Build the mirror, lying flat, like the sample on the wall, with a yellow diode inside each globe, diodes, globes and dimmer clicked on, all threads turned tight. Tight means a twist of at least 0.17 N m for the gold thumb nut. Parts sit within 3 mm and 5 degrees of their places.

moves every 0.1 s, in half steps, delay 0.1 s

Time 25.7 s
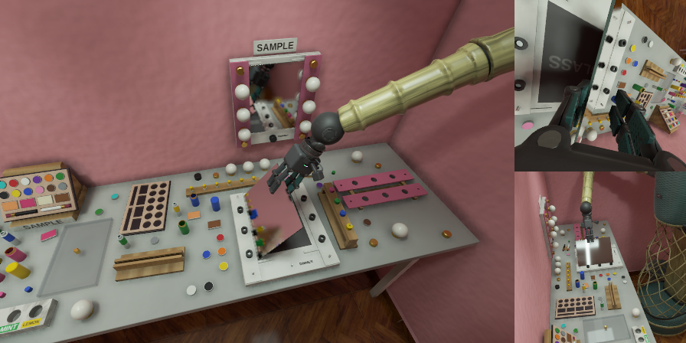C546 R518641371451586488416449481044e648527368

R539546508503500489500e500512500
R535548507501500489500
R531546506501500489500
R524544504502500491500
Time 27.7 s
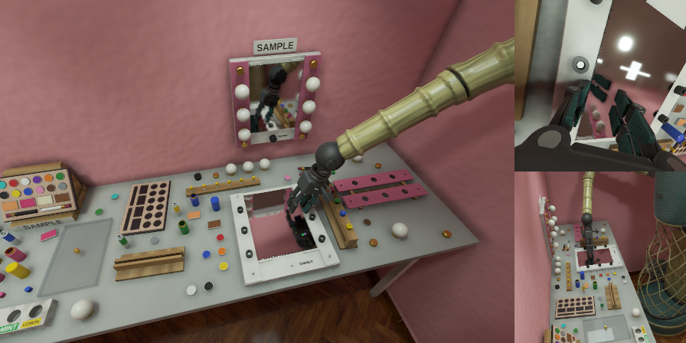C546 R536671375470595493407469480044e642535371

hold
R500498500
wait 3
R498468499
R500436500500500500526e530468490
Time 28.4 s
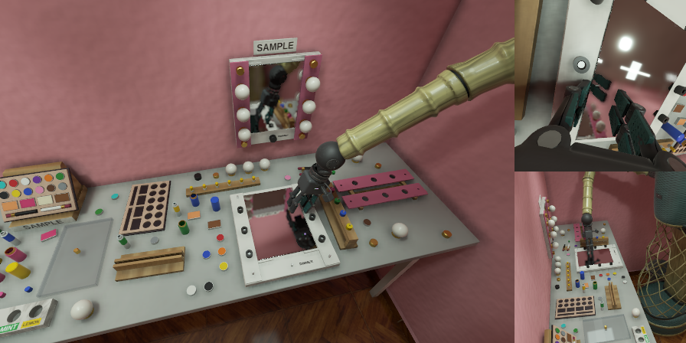C546 R536671375470595493407469480044e642535371

R511414501e547460481
R528416503500494500500e555460475
R551438511503474497500e562468471
R568466515507458494500e559484472
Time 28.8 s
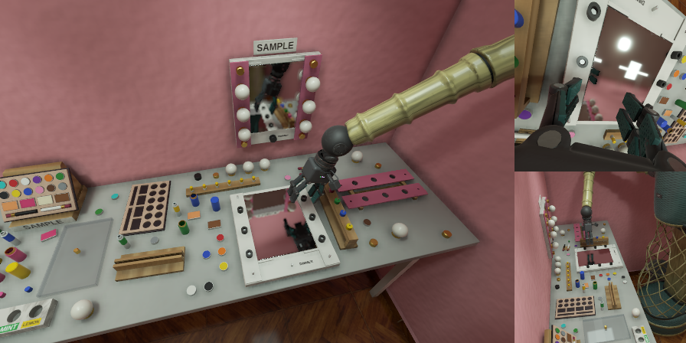C546 R539655375470595494407469478070e651527367

R553486511505466496500
R526494505503482497500
R507498502
R500498500
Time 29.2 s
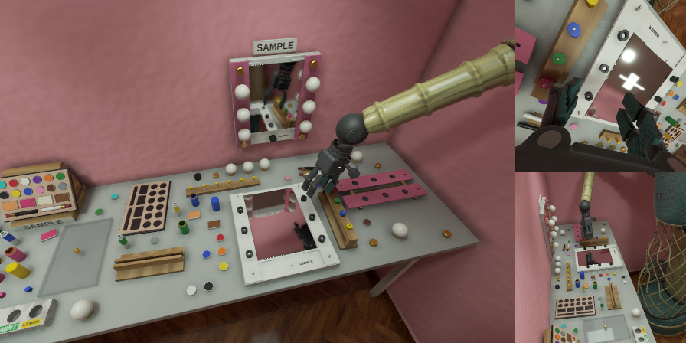C546 R550650378474596491414473457070e660525362

R499500498500498500500
hold
R500500500500500500500
hold
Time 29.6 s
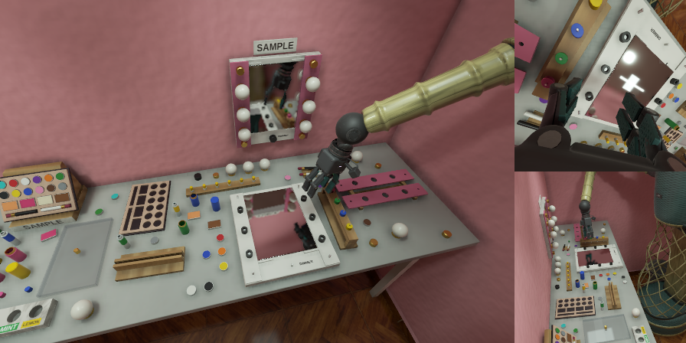C546 R550650378474596491415473455070e660525362

hold
hold
hold
Re483476505
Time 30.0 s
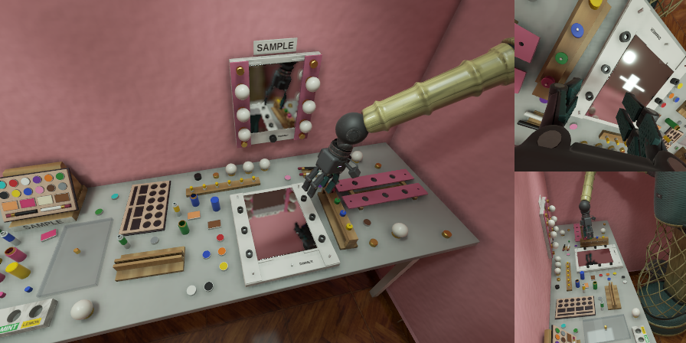C546 R550650378475596491414473456070e660525362

Re462446512
Re448434514
Re440432514
Re439436512
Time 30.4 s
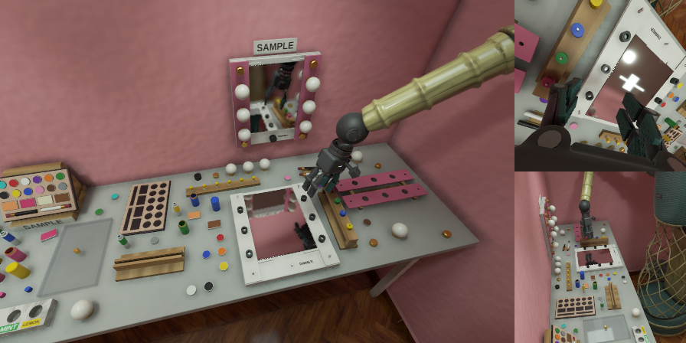C546 R550650378474596491415473456070e654515364

Re435436512
Re428436509
Re429442507
Re433450504
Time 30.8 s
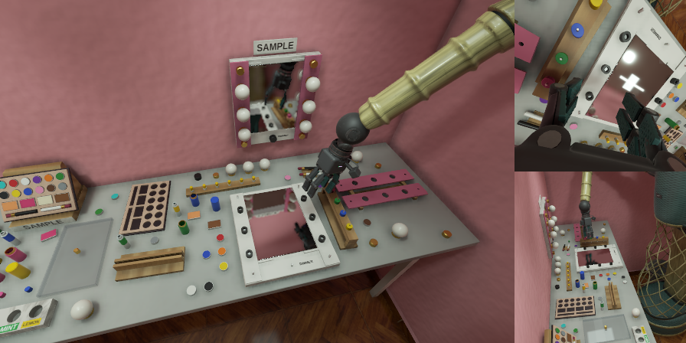C546 R550650378474596491415473456070e640502367

R500498500e437454503
Re438460500
Re442464499
Re450472499
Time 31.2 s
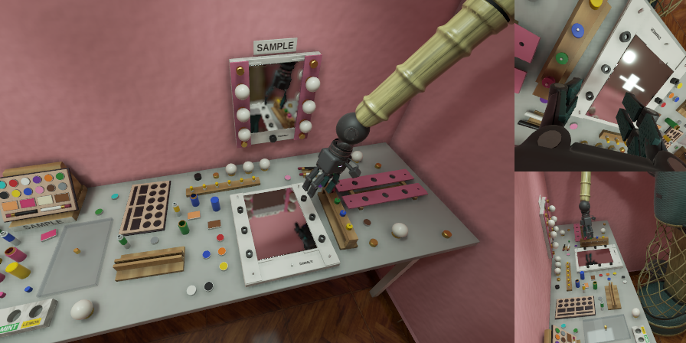C546 R550650378474596491415473456070e626492367

Re452474499
Re456476498
R500498500e464482497
Re470486498
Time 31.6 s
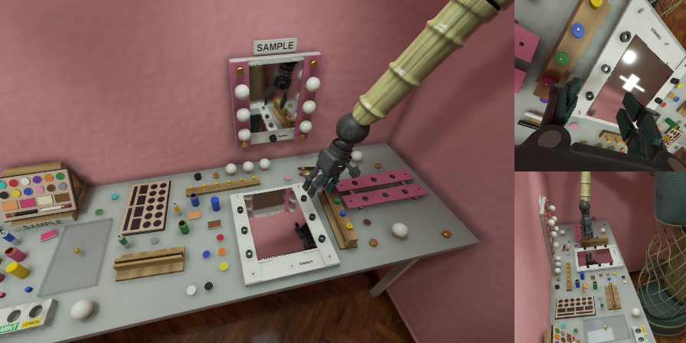C546 R550650378475596491415473456070e616487367

Re470488498
hold
hold
hold
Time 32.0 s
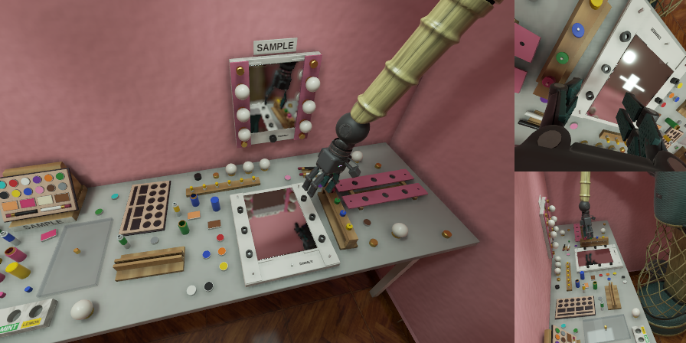C546 R550650378475596491415473456070e610484367

R528502505504486499500
R561504512505468496500
R588506518507456494500
R599506521509450494500
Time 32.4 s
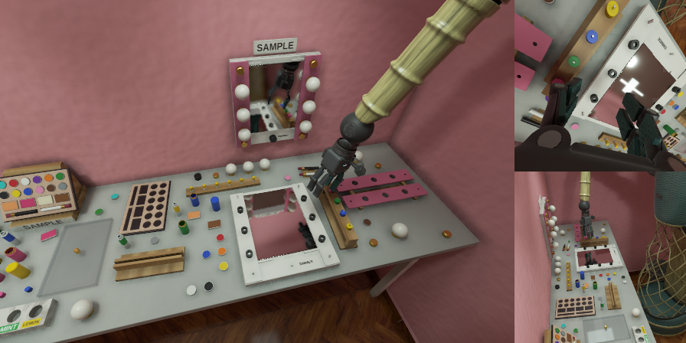C546 R556650379477597490420475445070e616485366

R603506520511446493500
R603506520511446493500
R605508519511446493500
R605508521511446493500
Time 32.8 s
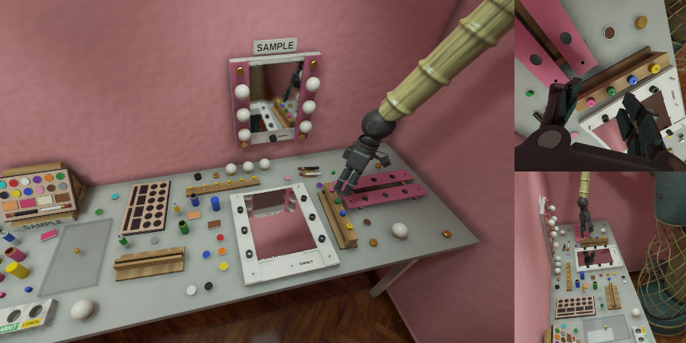C546 R578652384485598490446484417070e632486364

R606506523511446493500e567508480
R604506523511446493500e566508478
R603506522511446493500e558508478
R601508520510446491500e554506477
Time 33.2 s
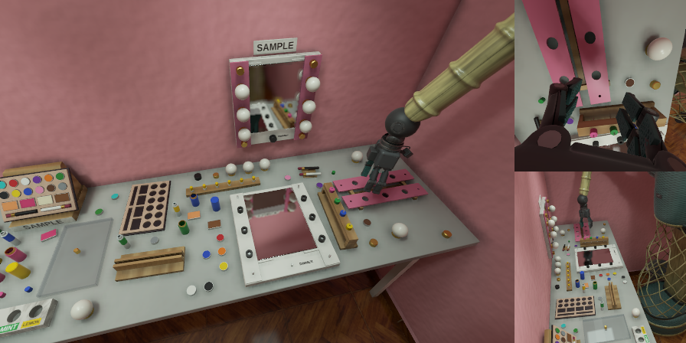C546 R601654389493600493483492402070e648489359

R584512519511454493500e541510483
R564518514509464494500e526510491
R538524508505478496500e507512502
R514526505e494514510
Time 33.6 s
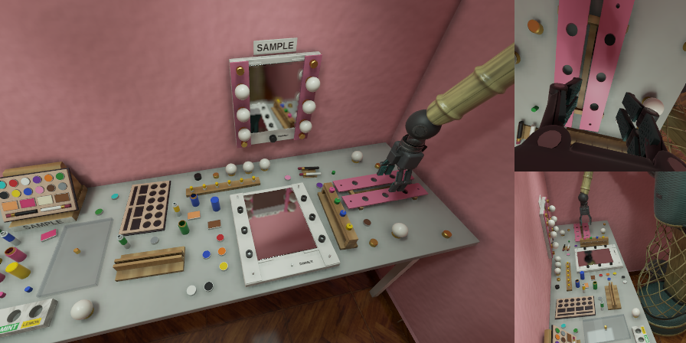C546 R620657392499600499518499402070e658491355

R502520499e489514511
R500512500e490510509
R500506500e493506506
R499502498e497504503
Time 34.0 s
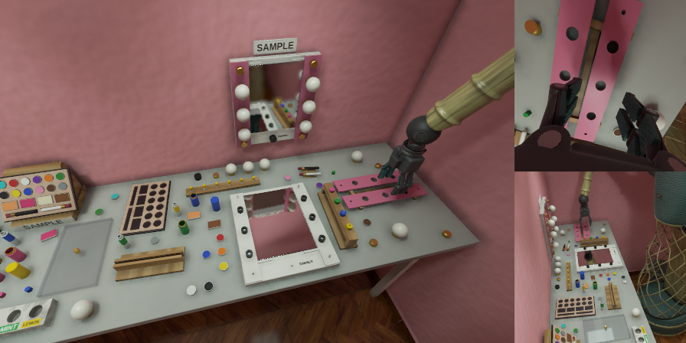C546 R622661393500600500521500402070e657494356

hold
hold
hold
hold
R502522499
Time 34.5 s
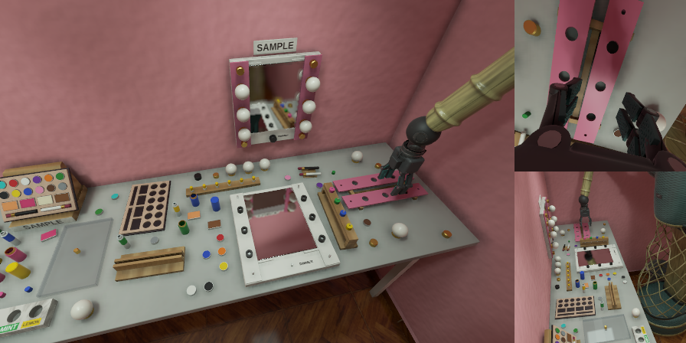C546 R622662393500600500521500402070e657495357

R502546499
R502556501e484544523
R503550503e483542521
R502540499e486534516
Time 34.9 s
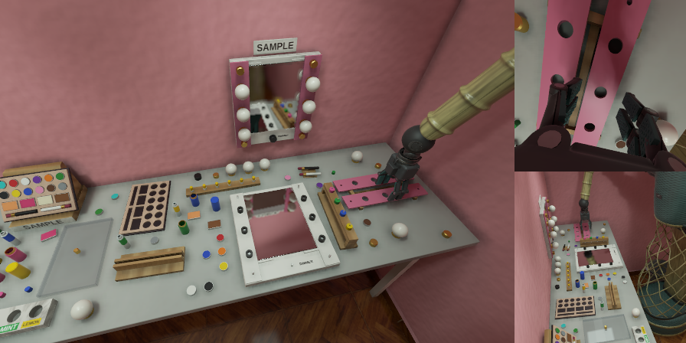C546 R623671393500600500521500402070e655501360

R499530498e485526514
R498516499e490516509
Re497504503
hold
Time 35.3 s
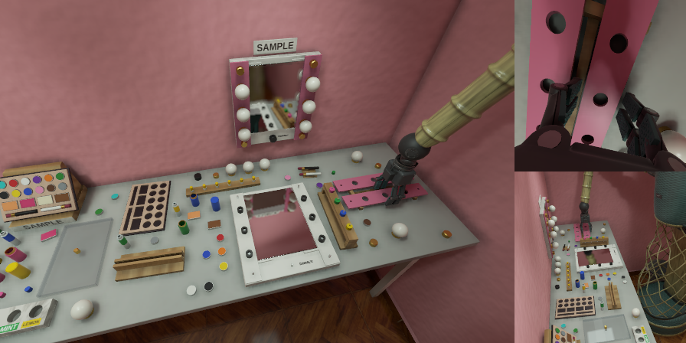C546 R623677393500600500521500402070e652506363

R499498498500500500460
R499498498500500500460
R500498500500500500460
R500498500499500498460
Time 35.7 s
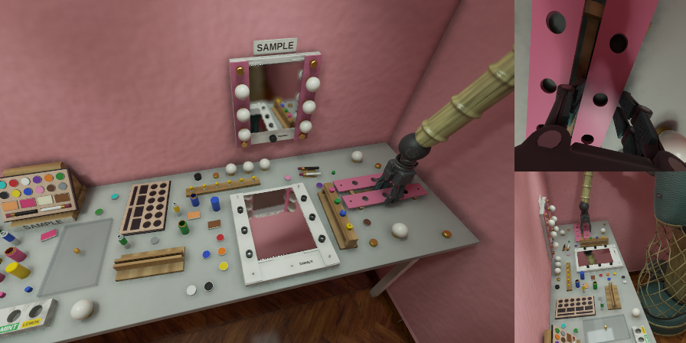C546 R623677393499600500521500402058e652506363

R499498498499500498490
R498498499500500500490
R499500498500500500490
hold
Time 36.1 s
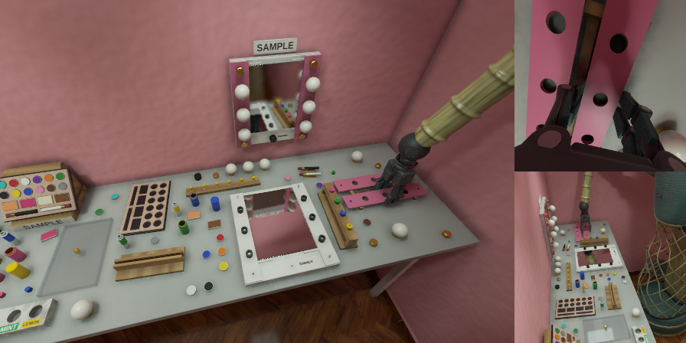C546 R623677393500600499521500402058e652506363

hold
R498498501
hold
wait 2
R499466498
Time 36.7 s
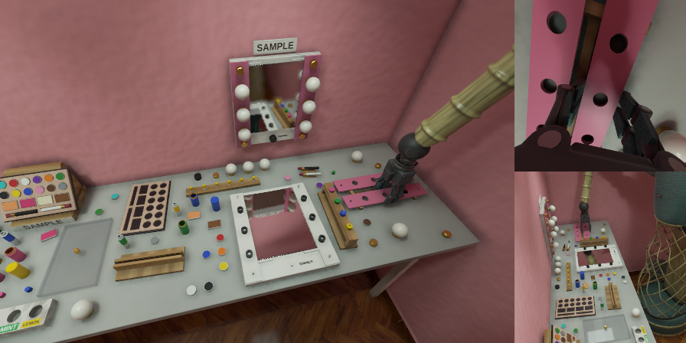C546 R623677393500600499521499402058e652507363

R499434498e524448473
R495410497e535434461
R490404494500498500500e532430458
R464410489500490500500e508432469
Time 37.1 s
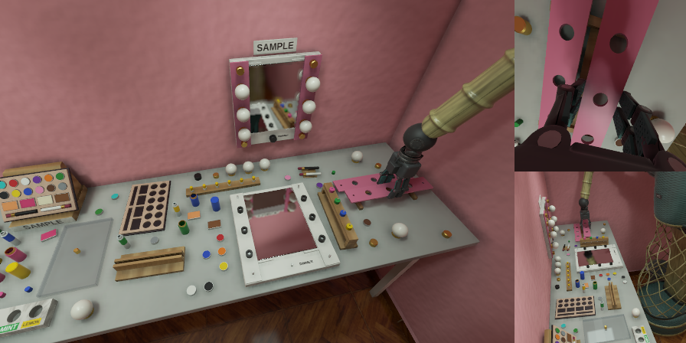C546 R623665393500600500521500402058e656497358

R437430482499480498500e480446487
R412458474499470498500
R394484469498464501500
R390496468498464501500e415490531
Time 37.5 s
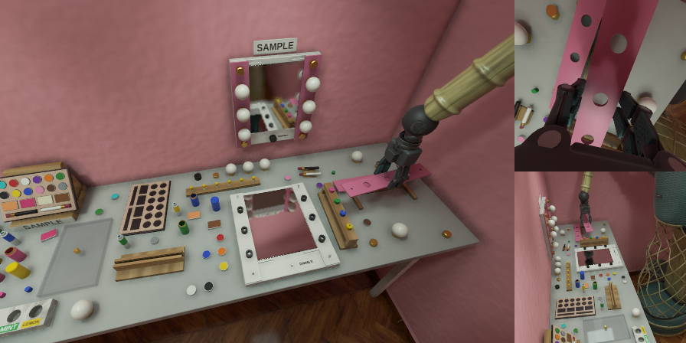C546 R611651390500600500534500406058e652485355

R392500467500464500500e415494530
R391498465501464502500
R389498466501464502500
R389498466501464502500e413500522
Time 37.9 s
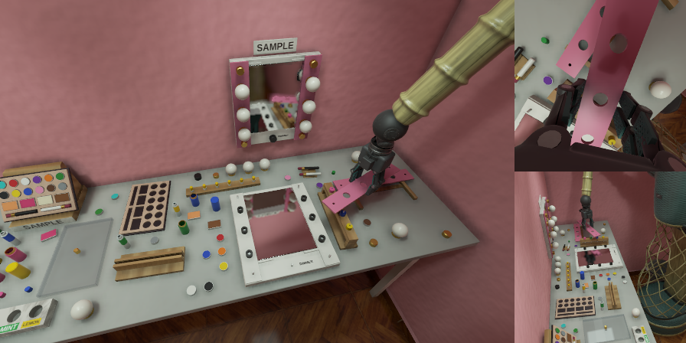C546 R587650383501600500559500419058e632483362

R390498468498464501500e420504518
R392498469498464501500e419504514
R392498467501464502500e416506511
R392498467501464502500e417506508
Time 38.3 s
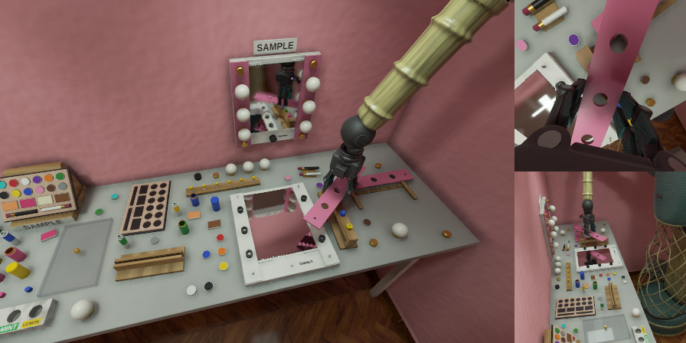C546 R564650376501600499578499438058e612483366

R391498465500464500500e417510506
R390498468500464500500e418512504
R392498467499464502500e424516502
R392498467499464502500e425514500
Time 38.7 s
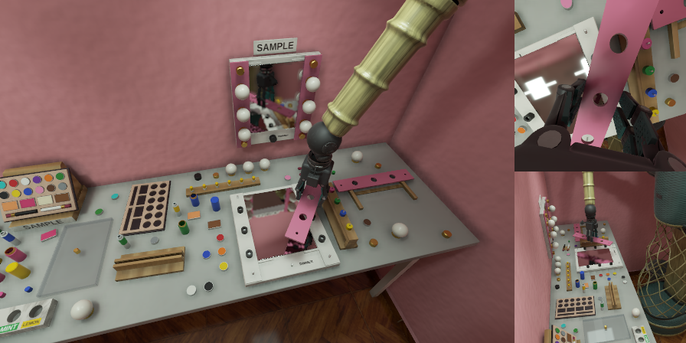C546 R540650369501600500592499462058e593485368

R392500467501464502500e425516498
R392498467500464500500e426520495
R392498467500464500500e430522494
R392498467501464502500e432524494
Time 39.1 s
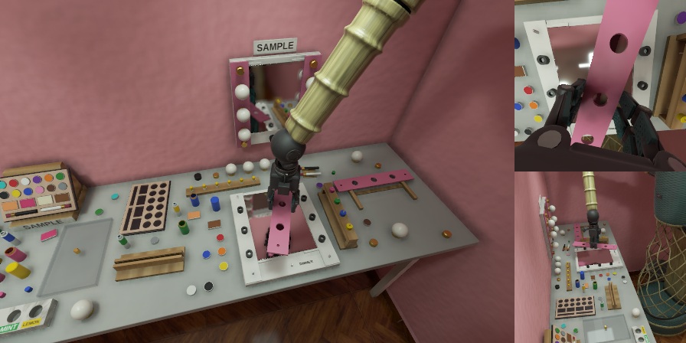C546 R516650361501600500599499489058e577489367

R396502468499466502500
R412514472499468502500
R430526480501472502500
R455536487501484502500
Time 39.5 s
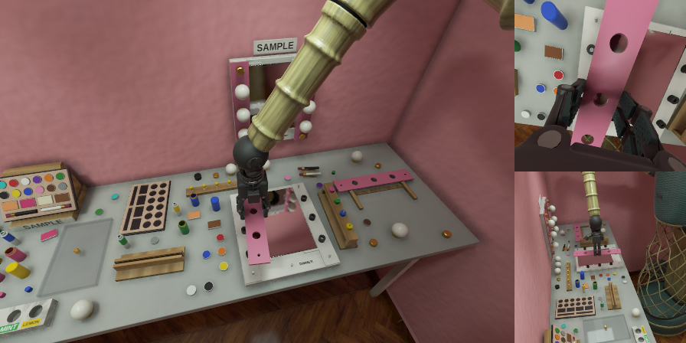C546 R494652355501600499599499515058e562495366

R475538492e471538502
R491542496e480536503
R498542499e480532501
R500536500e482530501
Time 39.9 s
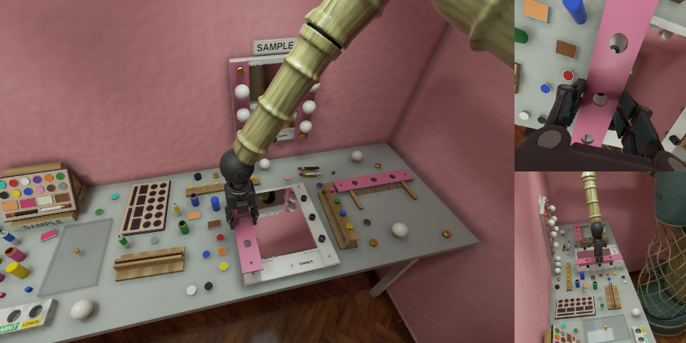C546 R487660353500600499598500522058e554503366

R500530500e488524501
R500520500e492514500
R500512500e494510500
R500506500e496506499
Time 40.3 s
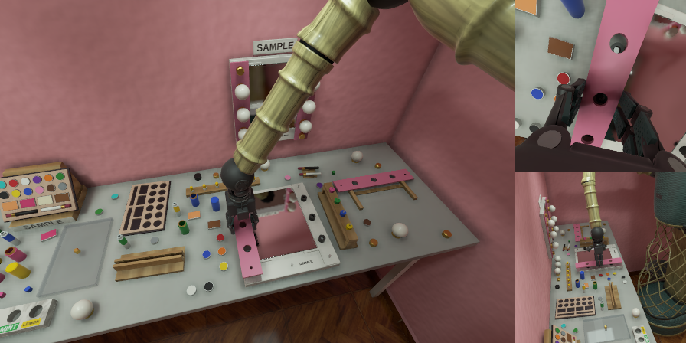C546 R487667353500600500598500522058e552508366

Re498506501
hold
hold
hold
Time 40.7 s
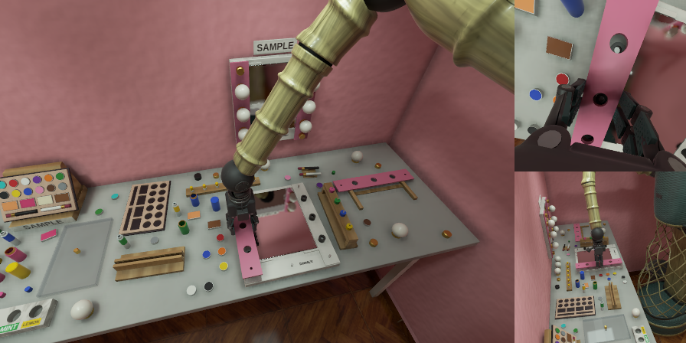C546 R487668353500600500598500521058e551509366

hold
R503504495
R506510492
R507512494
R505512496
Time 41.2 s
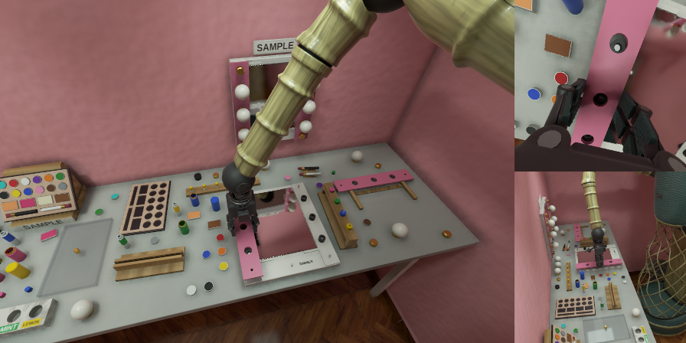C546 R488669352500600500598500521058e551510366

R501514498
R499514498502500499500
R500514500
R500512500
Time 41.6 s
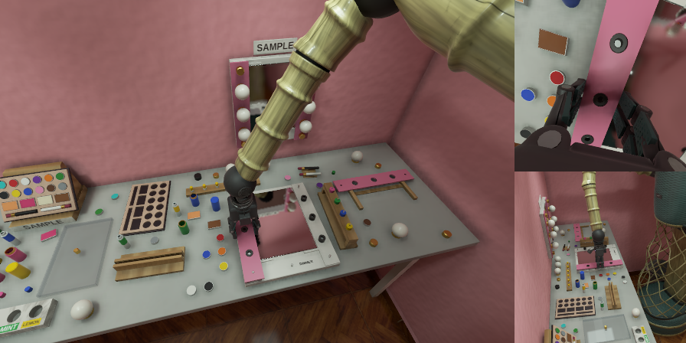C546 R488672352500600500598500521058e549511366

R500508500
hold
hold
R500502500500500500510
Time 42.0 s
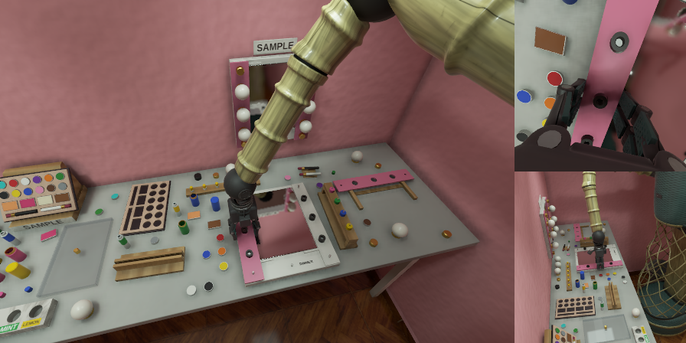C546 R488674352500600500598500522058e548513366

hold
hold
hold
hold
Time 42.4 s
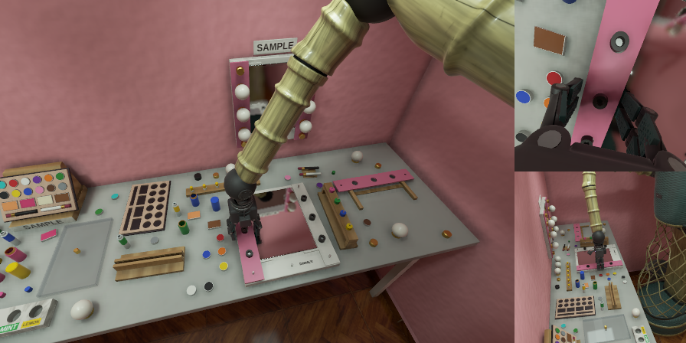C546 R488674352500600500598500522068e548513366

hold
R499468498e513478501
R502438499500500500503e527452501
R514420506500502500500e542438501
R533422514500508500500e554434502
